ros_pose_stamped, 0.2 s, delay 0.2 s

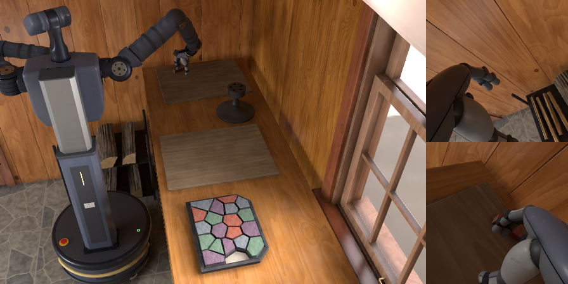R 463 -544 896, 0 0 -100, 91 42 0, 62, tips 15 8 124, 24 85 126, 6 86 126, -10 40 66, -21 39 60. L 413 84 945, 0 0 -100, -99 -15 0, 85, tips 15 3 125, 24 -97 125, 6 -97 126, -10 -40 66, -21 -39 59. Base. Camera -1627 -296 2143, 75 -15 -64, -20 -98 0
right_pose: {position: {x: 0.4627, y: -0.5435, z: 0.8957}, orientation: {x: -0.540, y: -0.842, z: -0.001, w: 0.003}}
right_gripper: {position: 0.0623}
right_thumb: {thumb_x: 0.0149, thumb_y: 0.0082, thumb_z: 0.1245}
right_index: {index_x: 0.0235, index_y: 0.0852, index_z: 0.1256}
right_middle: {middle_x: 0.0057, middle_y: 0.0858, middle_z: 0.1259}
right_ring: {ring_x: -0.0101, ring_y: 0.0402, ring_z: 0.0659}
right_little: {little_x: -0.0211, little_y: 0.0394, little_z: 0.0597}
left_pose: {position: {x: 0.4131, y: 0.0835, z: 0.9449}, orientation: {x: -0.757, y: 0.653, z: 0.003, w: 0.000}}
left_gripper: {position: 0.0851}
left_thumb: {thumb_x: 0.0154, thumb_y: 0.0033, thumb_z: 0.1246}
left_index: {index_x: 0.0241, index_y: -0.0967, index_z: 0.1254}
left_middle: {middle_x: 0.0065, middle_y: -0.0968, middle_z: 0.1255}
left_ring: {ring_x: -0.0099, ring_y: -0.0401, ring_z: 0.0660}
left_little: {little_x: -0.0213, little_y: -0.0386, little_z: 0.0594}
base: {forward: 0.0000, left: 0.0000, turn_left: 0.000}

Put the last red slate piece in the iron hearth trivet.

right_pose: {position: {x: 0.4616, y: -0.5434, z: 0.8965}, orientation: {x: -0.540, y: -0.842, z: -0.001, w: 0.002}}
right_gripper: {position: 0.0626}
right_thumb: {thumb_x: 0.0150, thumb_y: 0.0082, thumb_z: 0.1244}
right_middle: {middle_x: 0.0057, middle_y: 0.0860, middle_z: 0.1259}
right_ring: {ring_x: -0.0101, ring_y: 0.0402, ring_z: 0.0652}
right_little: {little_x: -0.0208, little_y: 0.0394, little_z: 0.0599}
left_pose: {position: {x: 0.4116, y: 0.0836, z: 0.9456}, orientation: {x: -0.757, y: 0.653, z: 0.002, w: 0.001}}
left_gripper: {position: 0.0853}
left_thumb: {thumb_x: 0.0155, thumb_y: 0.0032, thumb_z: 0.1246}
left_index: {index_x: 0.0240, index_y: -0.0969, index_z: 0.1254}
left_middle: {middle_x: 0.0064, middle_y: -0.0970, middle_z: 0.1255}
left_ring: {ring_x: -0.0099, ring_y: -0.0400, ring_z: 0.0655}
left_little: {little_x: -0.0206, little_y: -0.0388, little_z: 0.0589}
base: {forward: 0.0113, left: 0.0000, turn_left: 0.000}
